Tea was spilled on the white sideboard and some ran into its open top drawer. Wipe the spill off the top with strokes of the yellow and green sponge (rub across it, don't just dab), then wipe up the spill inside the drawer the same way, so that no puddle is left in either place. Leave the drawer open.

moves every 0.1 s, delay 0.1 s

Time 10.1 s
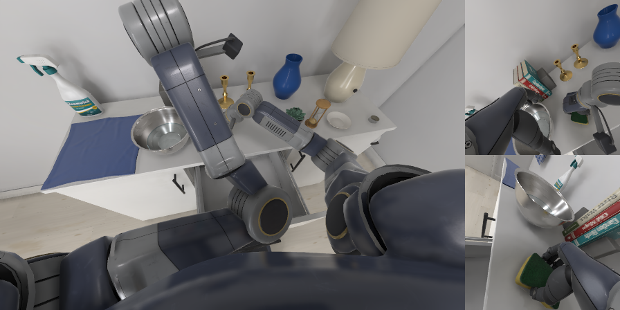C558 R486632350500600501409500541045t516514625i521575625m504573625r487570622l472570609e575603305 L473575336500600500520500402096t515512623i521394624m504394625r487393622l472396602e509574264

R531500504
R529500505e517499489
R525500505
R519500506
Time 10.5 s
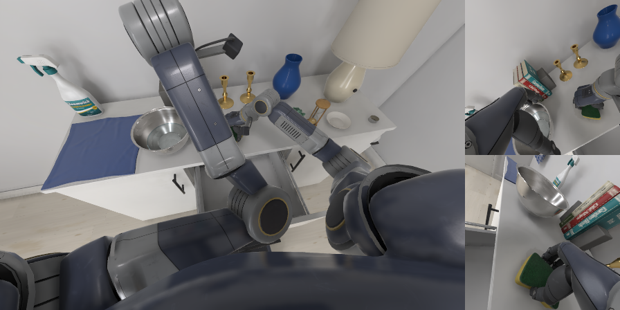C558 R499633352500600501409500541045t516514625i521575625m504573625r487570622l472570609e583603299 L473575336500600500520500402096t515512623i521394624m504394625r487393622l472396602e509574264

R503500510
R486500515
R472500511
R466500503
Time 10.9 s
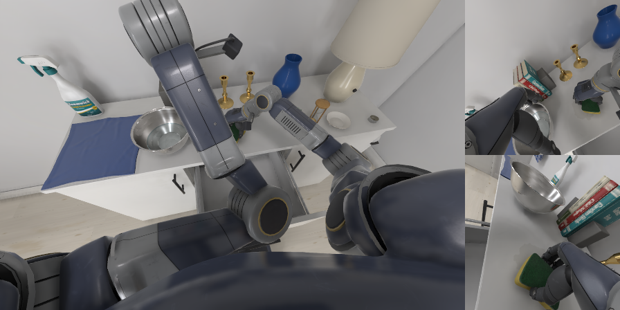C558 R495633358500600500409500541046t516513625i521575625m504573625r487570622l472570609e578601304 L472575336500600500520500402096t515512623i521394624m504394625r487393622l472396602e509574264

R465500496
R468500493e482496513
R473500493
R479500495 L500499499
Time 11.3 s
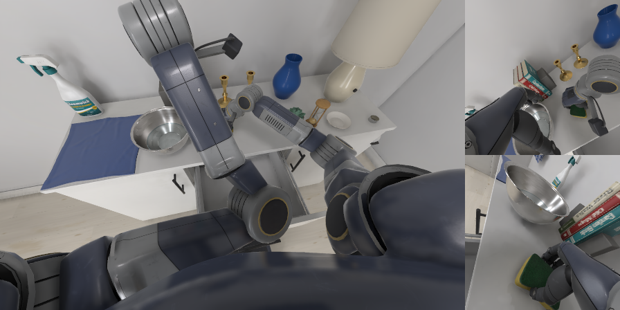C558 R481632356500600500409500541046t516513625i521575625m504573625r487570622l472570609e571599310 L472574336500600500520500402096t515512623i521394624m504394625r487393622l472396602e509574264

R488500496
R496500498
hold
hold
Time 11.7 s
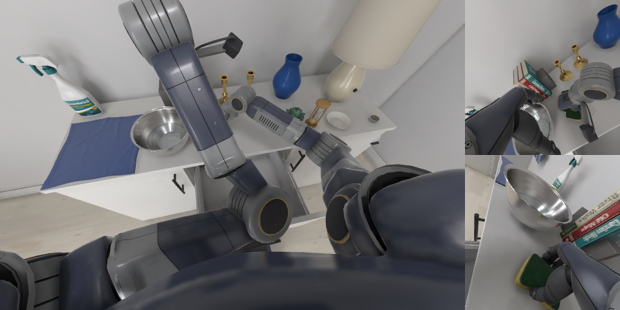C558 R478632355500600500409500541046t516513625i521575625m504573625r487570622l472570609e569599310 L473574336500600500520500402096t515512623i521394624m504394625r487393622l472396602e509573264

R499498499e500497500 L499498499e500498500
R499491499e500490500 L499491499e500491500
R499483499e499483500 L499483499e500483501
R500477499e499479501 L499477498e499479502
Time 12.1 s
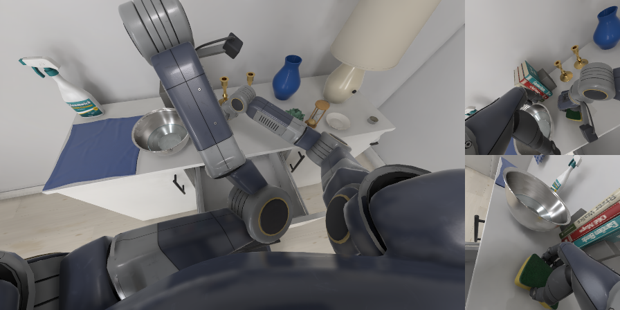C559 R478632355500600500409500541046t516513625i521575625m504573625r487570622l472570609e569599310 L473574336500600500520500402096t515512623i521394624m504394625r487393622l472396602e509573263

R500476499e499478501 L499476498e499478502
R500479499e499479500 L499480499e500480500
R499487499e499485500 L499487499e500486499
hold
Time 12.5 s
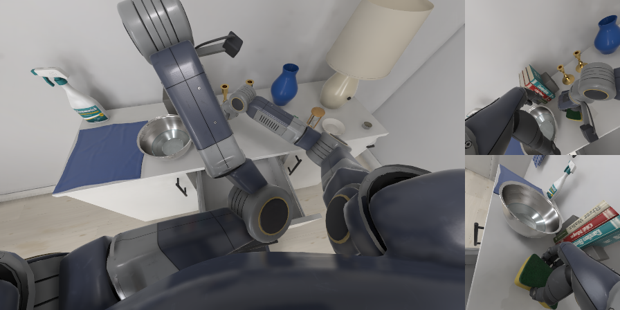C558 R478633355500600500409500541046t516513625i521575625m504573625r487570622l472570609e569599310 L473574336500600500520500402096t515512623i521394624m504394625r487393622l472396602e509573264

hold
hold
hold
hold
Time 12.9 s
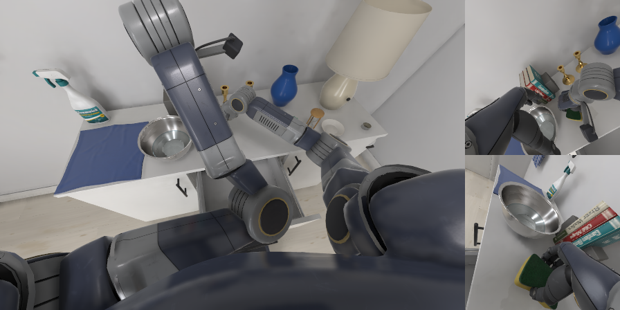C558 R478633355500600500409500541046t516513625i521575625m504573625r487570622l472570609e569599310 L473574336500600500520500402096t515512623i521394624m504394625r487393622l472396602e509573263

R505499492500497500500
R512500484500494500500
R518501476500492500500
R523501470500490500500
